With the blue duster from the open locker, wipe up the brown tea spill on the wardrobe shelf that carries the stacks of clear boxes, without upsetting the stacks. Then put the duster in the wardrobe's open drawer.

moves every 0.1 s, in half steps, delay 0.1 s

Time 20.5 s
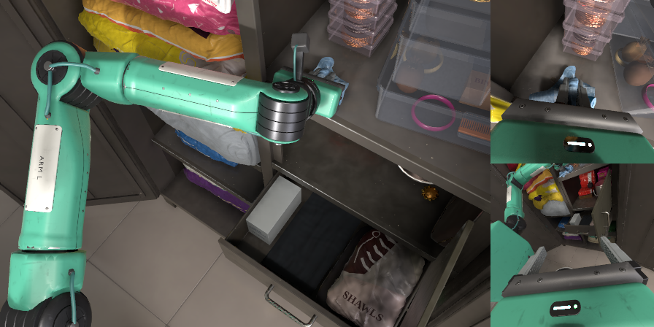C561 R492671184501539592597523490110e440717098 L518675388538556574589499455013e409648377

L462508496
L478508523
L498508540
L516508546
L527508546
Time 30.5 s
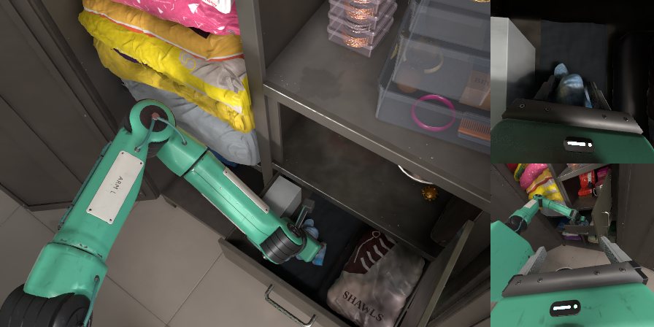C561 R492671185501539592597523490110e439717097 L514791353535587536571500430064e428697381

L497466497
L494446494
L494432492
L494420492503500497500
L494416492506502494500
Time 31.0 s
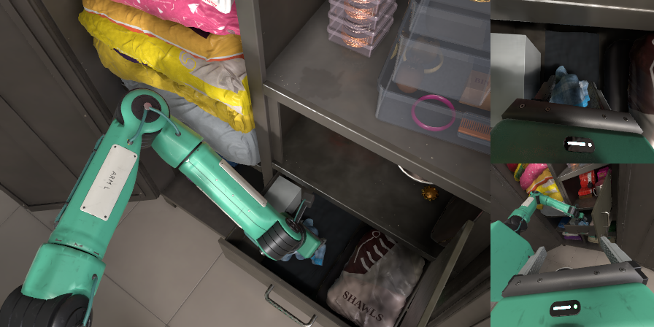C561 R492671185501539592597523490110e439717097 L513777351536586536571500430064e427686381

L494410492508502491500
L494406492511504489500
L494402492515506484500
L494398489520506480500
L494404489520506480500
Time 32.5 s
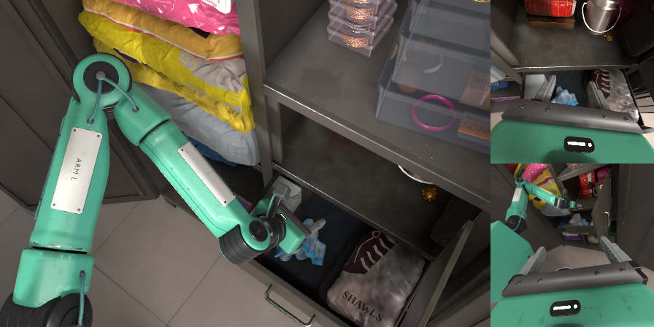C561 R492671185501539592597523490110e439717097 L511736348558564550565500424064e419660380

hold
hold
hold
hold
hold
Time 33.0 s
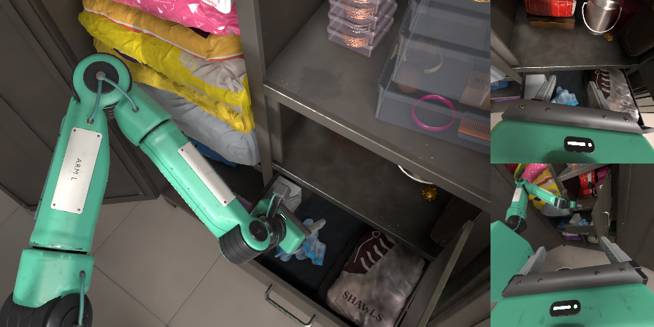C561 R492671185501539592597523490110e439717097 L511736348558565550565500424064e419660380

hold
hold
hold
hold
hold
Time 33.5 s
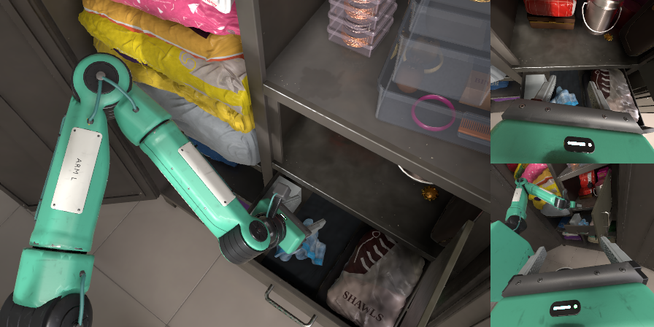C561 R492671185501539592597523490110e439717097 L511736348558565550565500424064e419660380

done
